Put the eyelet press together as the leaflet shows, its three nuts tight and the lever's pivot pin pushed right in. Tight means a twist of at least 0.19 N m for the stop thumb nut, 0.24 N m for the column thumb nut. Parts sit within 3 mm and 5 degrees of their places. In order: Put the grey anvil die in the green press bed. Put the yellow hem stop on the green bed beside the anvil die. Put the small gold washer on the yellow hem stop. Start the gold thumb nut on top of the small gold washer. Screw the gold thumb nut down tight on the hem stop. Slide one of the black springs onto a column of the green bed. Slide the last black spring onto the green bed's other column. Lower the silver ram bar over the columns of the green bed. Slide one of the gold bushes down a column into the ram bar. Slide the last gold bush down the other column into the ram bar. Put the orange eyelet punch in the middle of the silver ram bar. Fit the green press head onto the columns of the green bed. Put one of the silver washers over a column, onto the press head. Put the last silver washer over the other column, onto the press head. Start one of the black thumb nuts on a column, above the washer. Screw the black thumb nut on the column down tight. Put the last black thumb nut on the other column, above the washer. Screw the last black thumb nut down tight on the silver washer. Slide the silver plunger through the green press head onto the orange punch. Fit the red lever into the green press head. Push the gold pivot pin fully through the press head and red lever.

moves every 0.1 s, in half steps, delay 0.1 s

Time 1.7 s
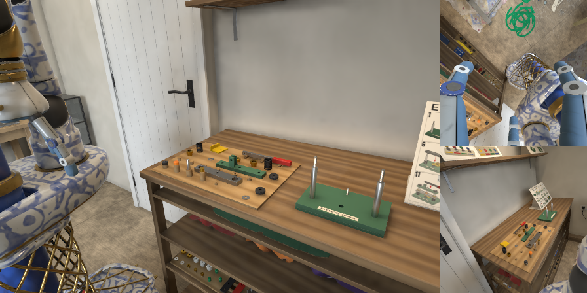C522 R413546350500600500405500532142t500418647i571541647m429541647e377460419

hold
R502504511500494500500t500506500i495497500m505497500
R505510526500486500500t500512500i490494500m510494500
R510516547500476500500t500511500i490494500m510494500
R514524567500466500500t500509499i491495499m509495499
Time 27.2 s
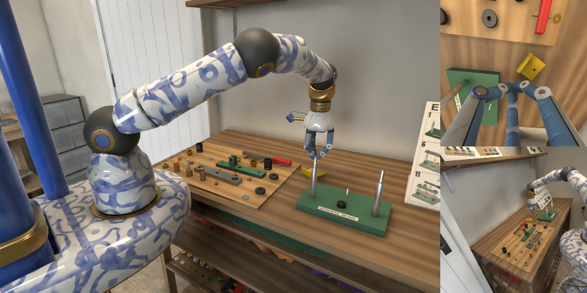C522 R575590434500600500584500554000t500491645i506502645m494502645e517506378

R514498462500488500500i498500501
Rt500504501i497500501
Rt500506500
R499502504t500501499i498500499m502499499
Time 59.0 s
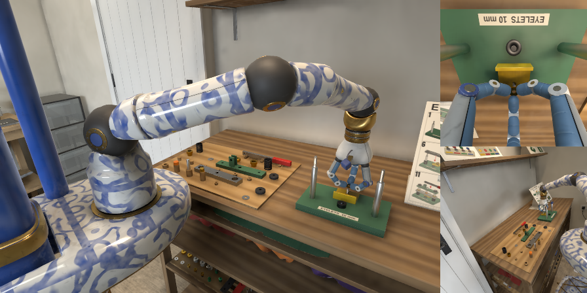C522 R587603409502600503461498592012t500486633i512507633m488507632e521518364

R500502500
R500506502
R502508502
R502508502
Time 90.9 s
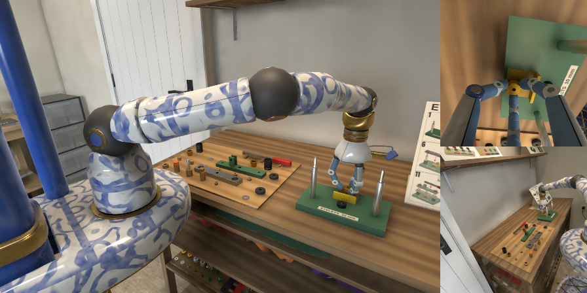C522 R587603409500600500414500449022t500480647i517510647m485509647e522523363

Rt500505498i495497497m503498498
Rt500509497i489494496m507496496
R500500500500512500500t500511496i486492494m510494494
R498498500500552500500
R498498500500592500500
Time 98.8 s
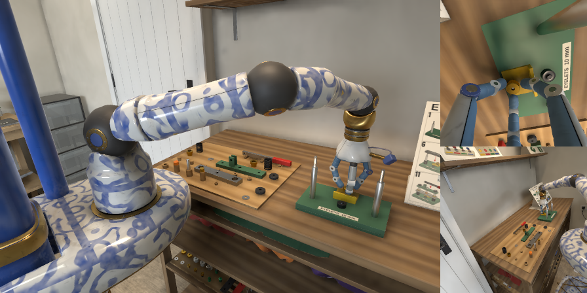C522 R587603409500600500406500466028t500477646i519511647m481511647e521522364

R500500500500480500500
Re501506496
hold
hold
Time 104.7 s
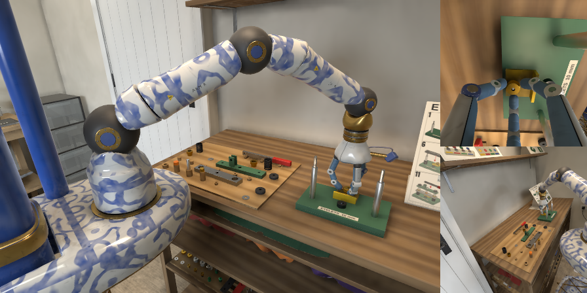C522 R587603409500600500410500456028t500478647i519511647m481511647e515505393

R500494498500406500500
R500494498500388500500
R500498500500386498500
R500500500500386498500
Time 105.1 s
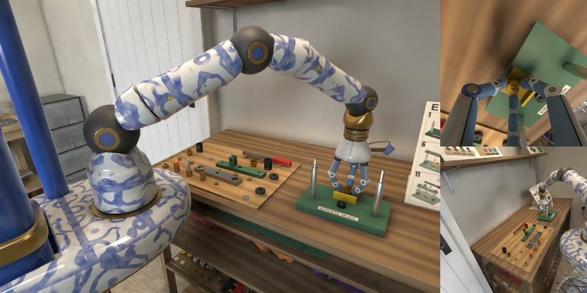C522 R587602409500600500459500409028t500478647i519511647m481511647e516505388

R500498500500386500500
R500500500500386500500
R500500500500386500500
R500500500500384500500
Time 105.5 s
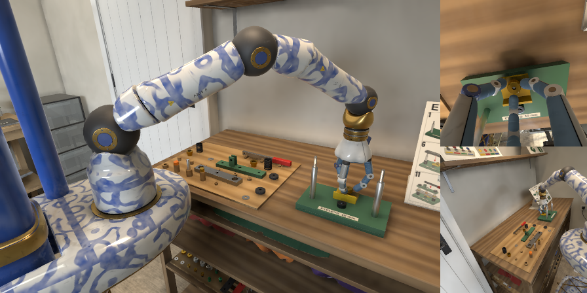C522 R587602409500600500544500410028t500478647i519511647m481511647e517506384

R500500498500384500500
R500500500500386500500e506512471
R500500500500386498500
R500502498502386498500
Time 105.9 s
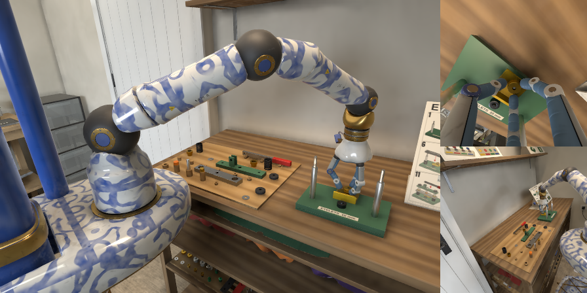C522 R587602409500600500594500466028t500478647i519511647m481511647e518508380

R500504500500398500500
R500502500500440500500
R500500500500480500500
hold
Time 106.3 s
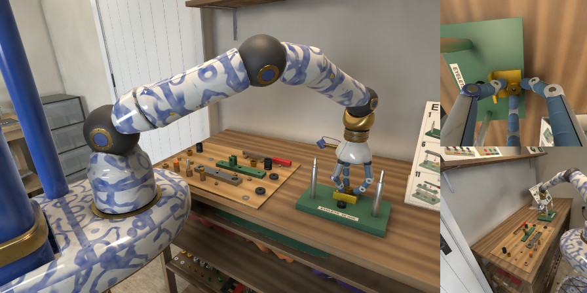C522 R587603409500600500594500534028t500478647i519511647m481511647e519509376

hold
Rt500504500i497498500m504498500
Rt500506500i495497500m505497500
Rm505497500
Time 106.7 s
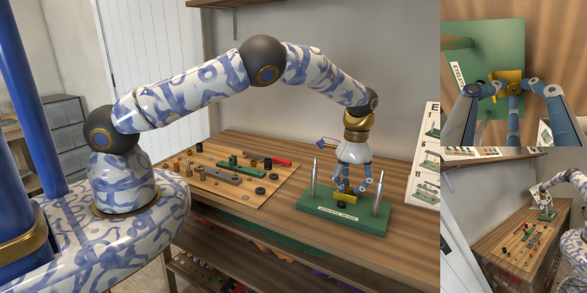C522 R587603409500600500594500535025t500480647i517510647m482510647e519510376

Rt500503500
Rt500505497i493496496m507496496
Rt500510495i487492492m513492492
R500500500500510500500t500513493i483490489m517490489
R500498500500552500500
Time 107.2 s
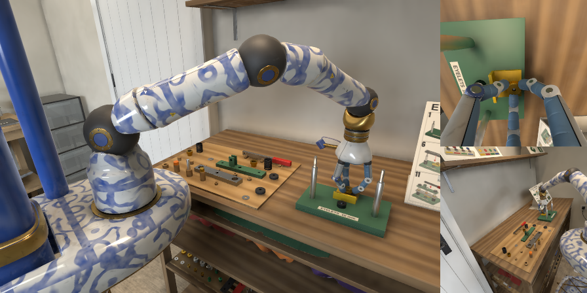C522 R587603409500600500594500534019t500483646i515509646m485509647e519509376

R500498500500592502500i484491491m516491491
R500498500500608502500i483493491e496494518
R500498500500612500500m515489491
R500498500500612500500
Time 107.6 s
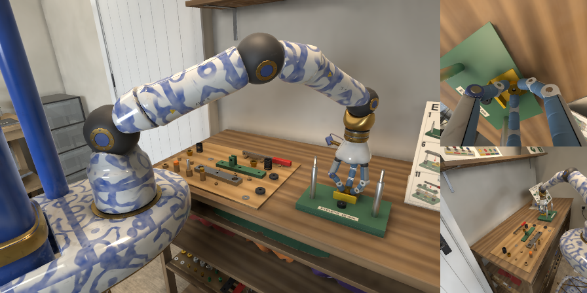C522 R587603409500600500595500468018t500483646i516507646m486510646e518508380

R500498500500612500500
R500498500500610500500
R498498498500610500500e498494518
R498498500500612502500
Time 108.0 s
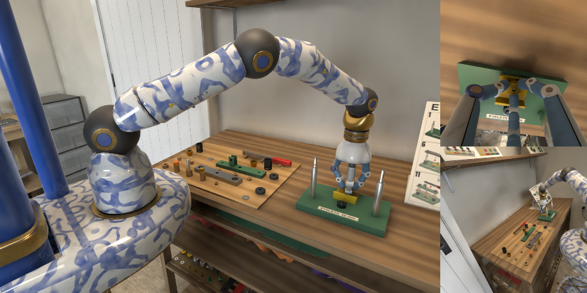C522 R587603409500600500538500408018t500483646i516507646m486509646e517506385

R498498500500612502500i482495491m514489491
R498498500500612500500
R498498500498612500500
R498498500500610502500e495500522
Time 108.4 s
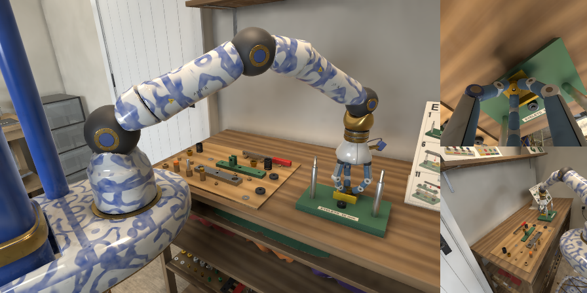C522 R587603409501600500456500410018t500483646i516507646m486509646e515505391

R498498500500600502500
R498498500500560500500i480497491m513487491
R498498500500520500500
Ri479500491m512485491
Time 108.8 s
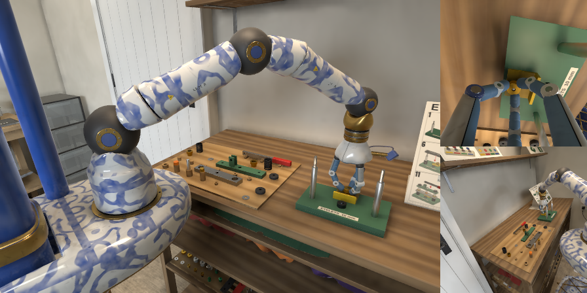C522 R587603409500600500414500449018t500483646i516505646m487510646e515505394

hold
Rt500509496i485499494m509491494
Rt500503499i496500499m503497499
Rt500499500i501500500m500501500
